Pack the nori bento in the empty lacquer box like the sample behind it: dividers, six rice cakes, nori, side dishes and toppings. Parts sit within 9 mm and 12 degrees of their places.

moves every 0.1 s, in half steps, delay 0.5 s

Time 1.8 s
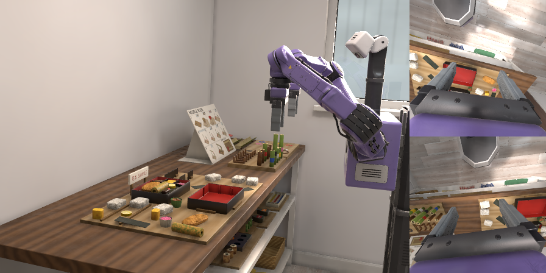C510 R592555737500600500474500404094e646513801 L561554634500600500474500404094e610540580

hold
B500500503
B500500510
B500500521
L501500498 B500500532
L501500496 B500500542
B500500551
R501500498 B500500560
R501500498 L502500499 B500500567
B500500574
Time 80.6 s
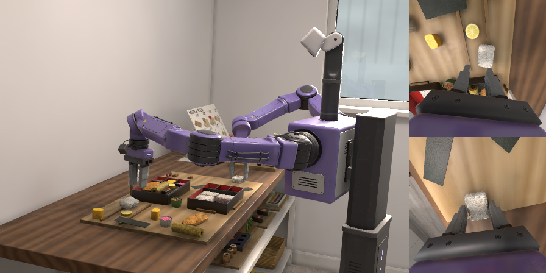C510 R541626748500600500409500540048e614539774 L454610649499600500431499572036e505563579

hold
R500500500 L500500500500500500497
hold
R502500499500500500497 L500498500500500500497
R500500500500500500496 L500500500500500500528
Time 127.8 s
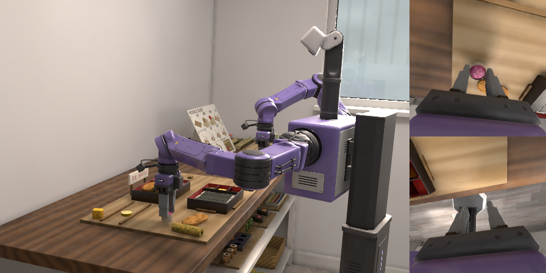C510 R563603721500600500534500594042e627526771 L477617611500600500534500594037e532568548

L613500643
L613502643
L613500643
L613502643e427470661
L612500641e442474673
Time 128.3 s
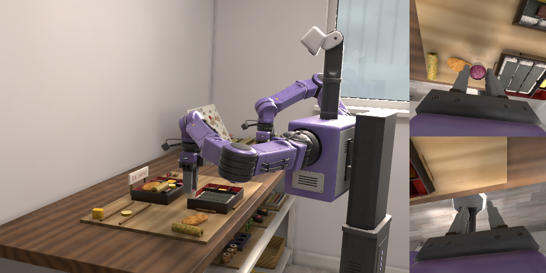C510 R563603721500600500534500594042e627526771 L497608637499600500534501594037e518564559

L599502625
L582504604
L555516568
L530532537
L511550513
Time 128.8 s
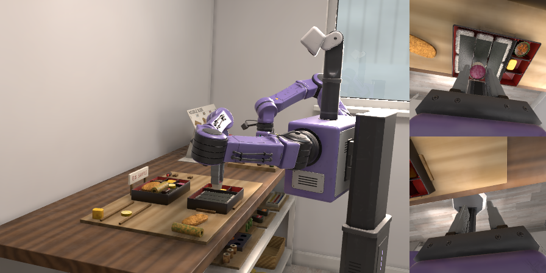C510 R563603721500600500534500594042e627526771 L520608667499600499534501594037e501559589

L503560503
L500556500e497538503
L502542501
L500524500
hold
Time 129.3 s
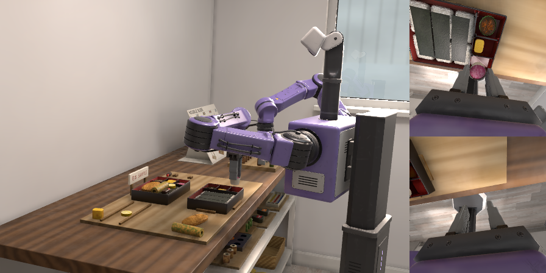C510 R563603721500600500534500594042e627526771 L533611684500600499534501594037e498558608

hold
hold
hold
L502500501500500500504
hold
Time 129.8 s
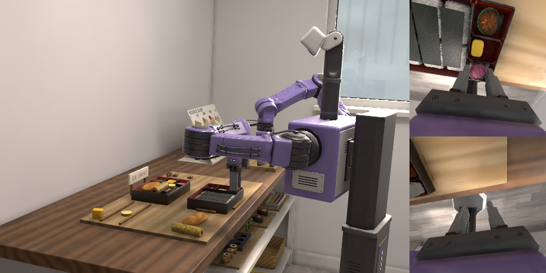C510 R563603721500600500534500594042e627526771 L533621684500600500534500594037e498563608

hold
L500500500
L496490499
L493474496500498500500
L473464485500488500500
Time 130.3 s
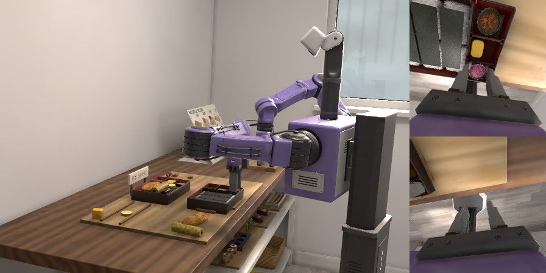C510 R563603721500600500534500594042e627526771 L533621684500600500534500594041e498563608

L444466469500474500500
L408476449500458500500e511496412
L380488431500446500500e519506397
L360496420500438500500e526514387
L351500413498434499500
L349500415498430499500
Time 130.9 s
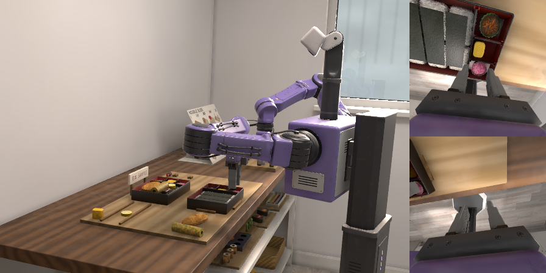C510 R563603721500600500534500594042e627526771 L531617683500600500531500595041e498561606

L349500415498430501500
L349500415499430502500
L347500412499432502500e522508456
L347500412499432502500e516510469
L347500412498432501500e508506486
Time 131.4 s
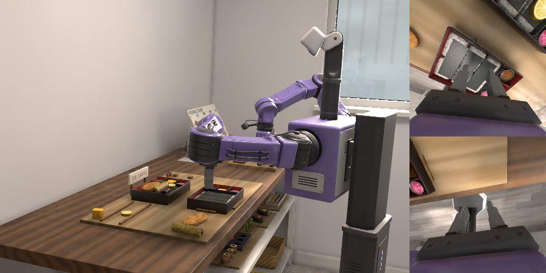C510 R563603721500600500534500594042e627526771 L502615666501600500486500599041e503562582

L349500415498430501500e500502500
L347500414499430502500e493500513
L349500415499430502500e485498527
L347500414499432502500e479498542
L350502417498432501500e472500561
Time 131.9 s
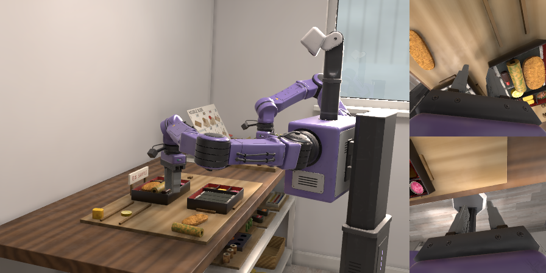C510 R563603721500600500534500594042e627526771 L470615648501600500440500580041e508563573

L353504420498434501500
L375514432499444502500
L404528448499458504500
L440532468499474504500
L469522484497486503500
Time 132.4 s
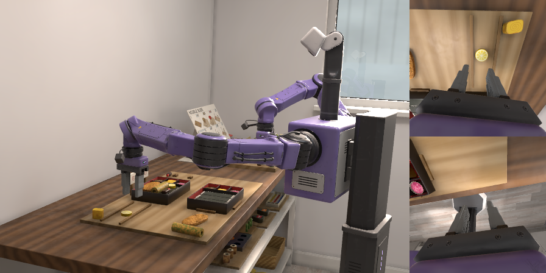C510 R563603721500600500534500594042e627526771 L438615630501600500409501541041e505563579

L489510495
hold
hold
hold
hold
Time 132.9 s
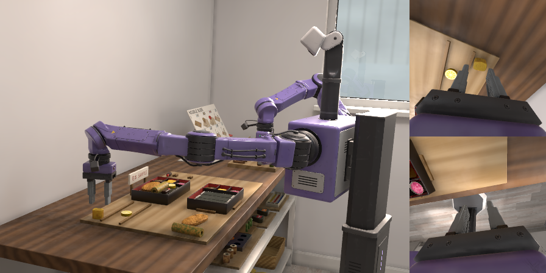C510 R563603721500600500534500594042e627526771 L419619619501600500401501512041e499564595

hold
L500508500502506501500
L500518500502512501500
L500524500500512500500
L500524500500508500500
L500516500
hold
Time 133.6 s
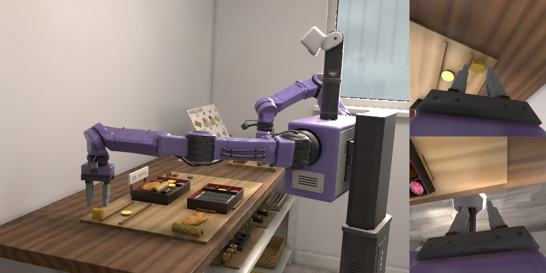C510 R563603721500600500534500594042e627526771 L419620619500600499401500512041e499564595

hold
hold
L500500500500500500497
L500500500500500500496
hold
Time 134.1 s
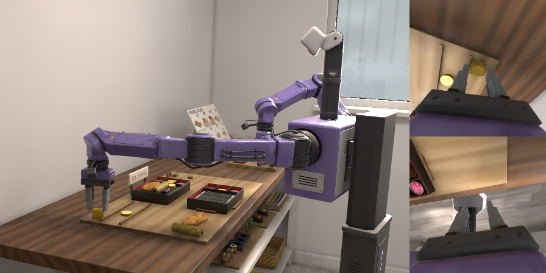C510 R563603721500600500534500594042e627526771 L419624619500600500402500518041e499566595

L500500500500500500497
hold
L500500500500500500497
hold
hold
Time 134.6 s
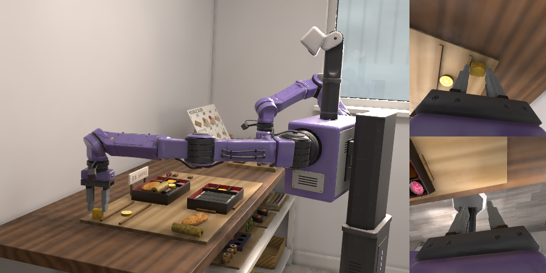C510 R563603721500600500534500594042e627526771 L419624619500600500402500518037e499566595

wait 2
L502484501
L505464503
L521430516
L546410531500502500500e514466454
L578416556500504500500e524472434
L607440574500506500500e525482430
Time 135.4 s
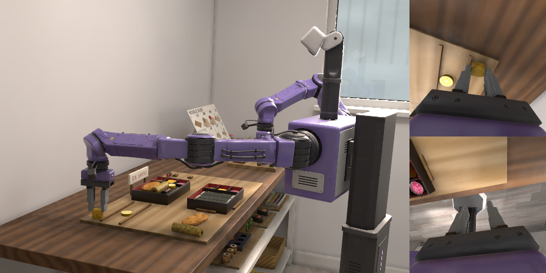C510 R563603721500600500534500594042e627526771 L419624619500600500402500518032e499566595

L628470587501506498500e525490436
L637488594501506498500e521494450
L640498597501506498500e515496467
L642500597501506498500
L642500597501506498500
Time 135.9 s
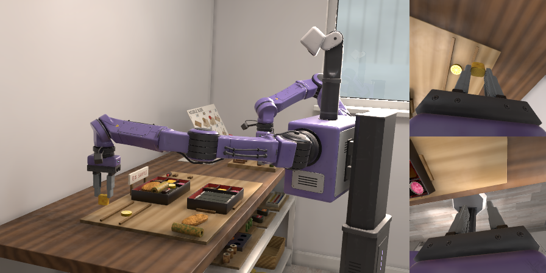C510 R563603721500600500534500594042e627526771 L425611624499600500402499518032e501561588

L642500597501508498500
L642502597e492486521
L641502599501508496500e486486536
L641502599501506496500e483482549
L641500599501508498500e480480561
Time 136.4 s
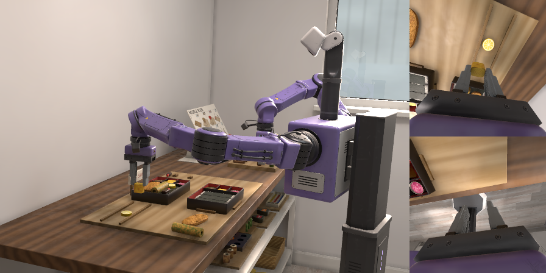C510 R563603721500600500534500594042e627526771 L452607643499600500403499523032e506559578

L642500597501506498500e479478571
L642500597501508498500e480476584
L642502597501506498500e484472601
L636500596501508498500e489470607
L621500583e494474600
